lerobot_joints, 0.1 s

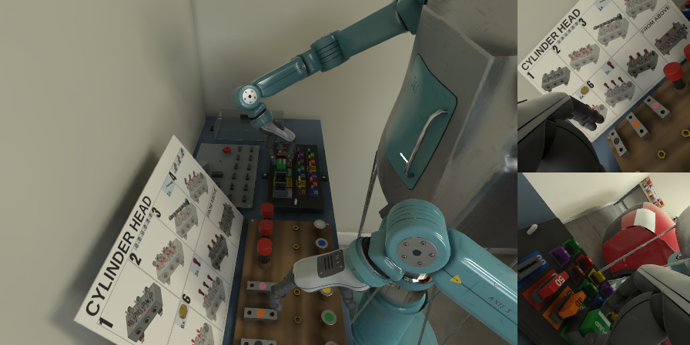R joints 50 33 -68 72 87 -101 -148, 369 -217 53, 0 20 -98, -100 1 0, 12, tips 15 29 123, 15 68 125, 7 45 62. L joints -20 28 1 144 15 -82 22, 306 274 147, -3 0 -100, -100 0 3, 96, tips 15 12 123, 21 -106 124, 4 -106 125. Torso joints 416. Base. Camera 374 547 647, 6 -76 -64, -100 -8 0
{"right_j1.pos": 50.3, "right_j2.pos": 32.7, "right_j3.pos": -68.0, "right_j4.pos": 71.8, "right_j5.pos": 87.3, "right_j6.pos": -100.7, "right_j7.pos": -147.8, "right_grip.pos": 13, "right_thumb_x.pos": 15.5, "right_thumb_y.pos": 28.8, "right_thumb_z.pos": 123.4, "right_index_x.pos": 14.9, "right_index_y.pos": 67.5, "right_index_z.pos": 125.4, "right_middle_x.pos": 6.7, "right_middle_y.pos": 45.0, "right_middle_z.pos": 62.4, "left_j1.pos": -20.1, "left_j2.pos": 28.2, "left_j3.pos": 1.3, "left_j4.pos": 143.9, "left_j5.pos": 15.5, "left_j6.pos": -82.5, "left_j7.pos": 21.9, "left_grip.pos": 100, "left_thumb_x.pos": 15.1, "left_thumb_y.pos": 12.0, "left_thumb_z.pos": 123.1, "left_index_x.pos": 21.2, "left_index_y.pos": -105.7, "left_index_z.pos": 124.2, "left_middle_x.pos": 4.1, "left_middle_y.pos": -106.2, "left_middle_z.pos": 125.3, "t1.pos": 416.1, "forward.pos": 0.0, "left.pos": 0.0, "turn_left.pos": 0.0}

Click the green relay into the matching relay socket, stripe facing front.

{"right_j1.pos": 50.5, "right_j2.pos": 33.0, "right_j3.pos": -67.7, "right_j4.pos": 73.0, "right_j5.pos": 87.6, "right_j6.pos": -101.0, "right_j7.pos": -147.1, "right_grip.pos": 14, "right_thumb_x.pos": 15.4, "right_thumb_y.pos": 27.9, "right_thumb_z.pos": 123.4, "right_index_x.pos": 14.9, "right_index_y.pos": 68.4, "right_index_z.pos": 125.3, "right_middle_x.pos": 6.6, "right_middle_y.pos": 44.6, "right_middle_z.pos": 62.9, "left_j1.pos": -20.1, "left_j2.pos": 28.2, "left_j3.pos": 1.3, "left_j4.pos": 143.9, "left_j5.pos": 15.5, "left_j6.pos": -82.5, "left_j7.pos": 21.9, "left_grip.pos": 100, "left_thumb_x.pos": 15.1, "left_thumb_y.pos": 12.0, "left_thumb_z.pos": 123.1, "left_index_x.pos": 21.2, "left_index_y.pos": -105.7, "left_index_z.pos": 124.2, "left_middle_x.pos": 4.1, "left_middle_y.pos": -106.2, "left_middle_z.pos": 125.3, "t1.pos": 416.3, "forward.pos": 0.0, "left.pos": 0.0, "turn_left.pos": 0.0}
